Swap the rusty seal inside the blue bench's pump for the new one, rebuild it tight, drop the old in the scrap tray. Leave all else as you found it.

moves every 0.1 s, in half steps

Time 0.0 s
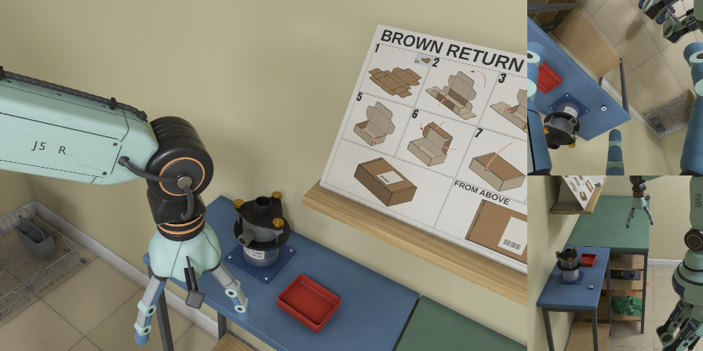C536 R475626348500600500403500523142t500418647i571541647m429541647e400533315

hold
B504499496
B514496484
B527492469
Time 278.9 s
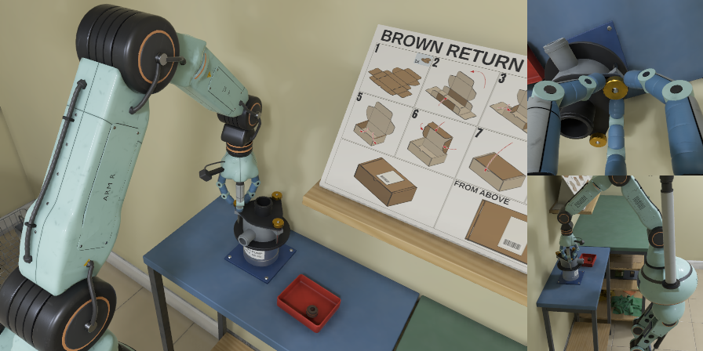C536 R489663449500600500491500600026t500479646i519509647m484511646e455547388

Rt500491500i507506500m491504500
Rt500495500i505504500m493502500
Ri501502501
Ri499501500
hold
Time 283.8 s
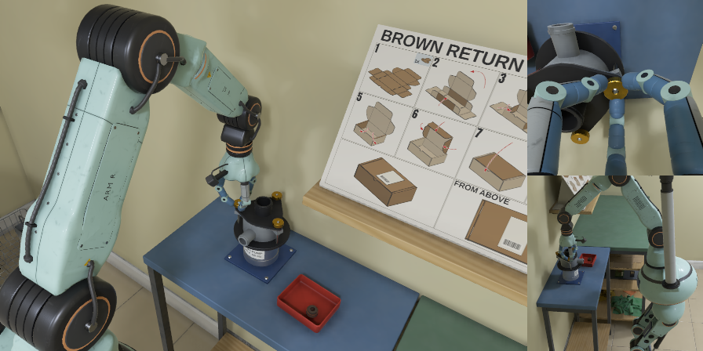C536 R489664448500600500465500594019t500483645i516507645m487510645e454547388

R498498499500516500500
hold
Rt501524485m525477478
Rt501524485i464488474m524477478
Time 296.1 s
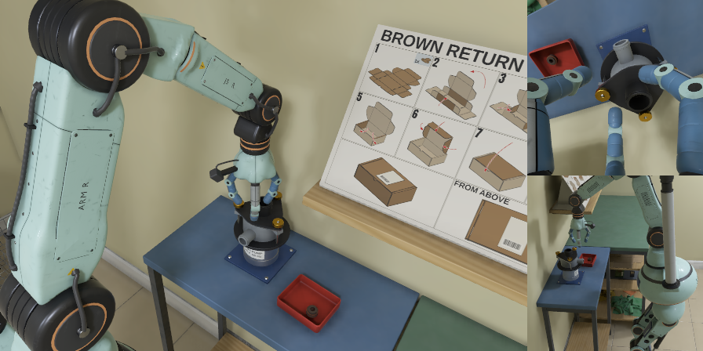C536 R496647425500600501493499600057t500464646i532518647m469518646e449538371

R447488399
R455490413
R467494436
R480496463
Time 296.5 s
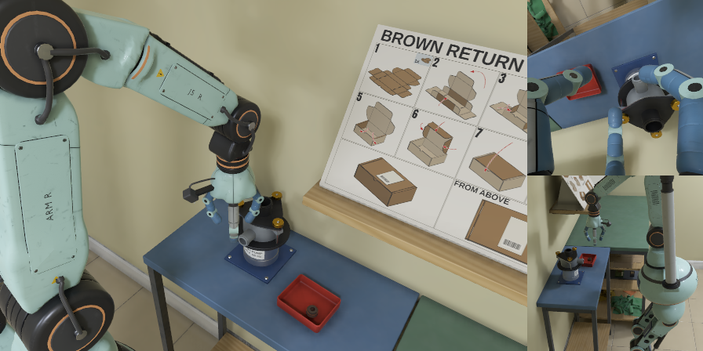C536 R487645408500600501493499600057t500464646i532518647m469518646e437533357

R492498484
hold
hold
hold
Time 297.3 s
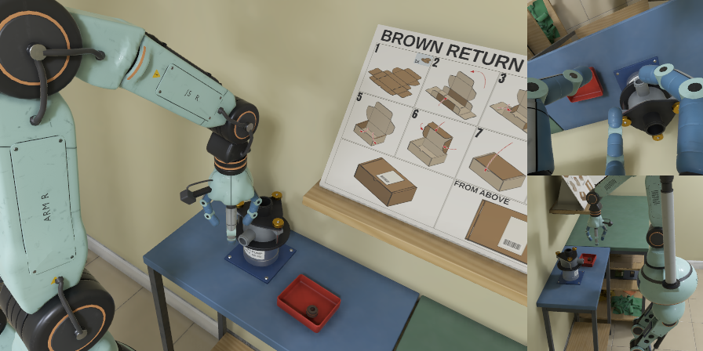C536 R487645407500600500493500600057t500464646i532518647m469518646e436533355

hold
hold
hold
hold
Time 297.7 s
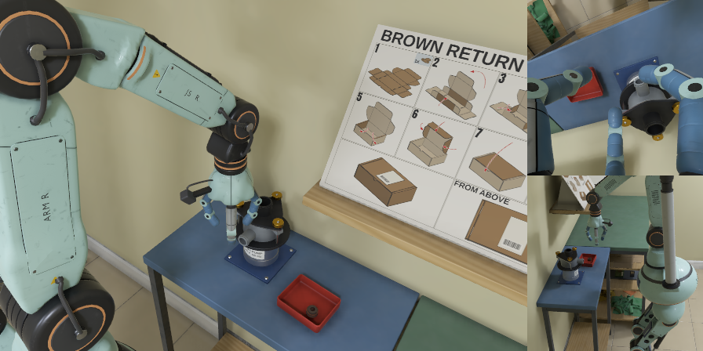C536 R487645407500600500493500600057t500464646i532518647m469518646e436533355

done
